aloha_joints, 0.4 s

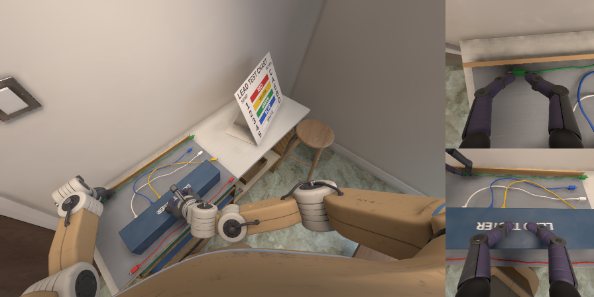R joints 33 -1 -97 78 19 -54 143, 355 101 108, 61 40 -69, 55 -84 -1, 21, tips 0 -19 146, 0 19 147. L joints 13 -2 14 71 25 -62 84, 430 402 33, 29 18 -94, 53 -85 0, 16, tips 0 17 146, 0 -15 146. Torso joints 657. Base. Camera 85 -14 737, 58 -12 -81, -20 -98 0
[0.235, -0.037, 0.247, 1.246, 0.428, -1.087, 1.460, 0.13, 0.000, 0.017, 0.146, 0.000, -0.015, 0.146, 0.569, -0.013, -1.691, 1.354, 0.329, -0.944, 2.503, 0.17, 0.000, -0.019, 0.146, 0.000, 0.019, 0.147, 0.657, 0.000, 0.000, 0.000]

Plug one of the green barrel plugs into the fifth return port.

[0.116, -0.063, 0.262, 1.403, 0.435, -1.120, 1.427, 0.01, 0.000, 0.009, 0.143, 0.000, -0.005, 0.142, 0.560, -0.017, -1.685, 1.325, 0.309, -0.934, 2.508, 0.04, 0.000, -0.016, 0.146, 0.000, 0.014, 0.147, 0.656, 0.000, 0.000, 0.000]
